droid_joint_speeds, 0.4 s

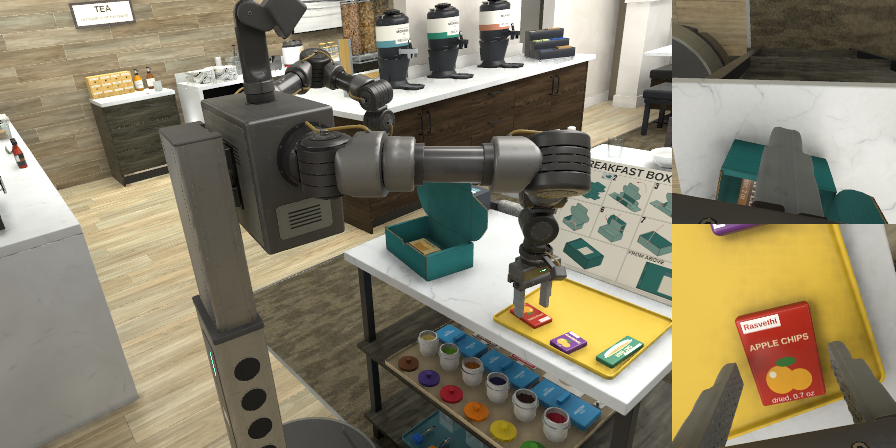R joints 90 43 -121 97 -59 -3 56, 502 -349 36, -1 0 -100, -100 4 1, 64. L joints 107 35 -117 112 -69 7 72, 491 256 172, 0 0 -100, 100 -6 0, 0. Torso joints 791. Base. Camera -284 -1033 719, 38 83 -41, 88 -46 -10

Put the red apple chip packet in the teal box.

[-0.06, -0.04, -0.04, -0.07, 0.08, -0.01, -0.03, 0.45, 0.01, 0.00, 0.00, 0.00, 0.00, 0.01, 0.00, 0.98, -0.003, 0.000, 0.000, 0.000]
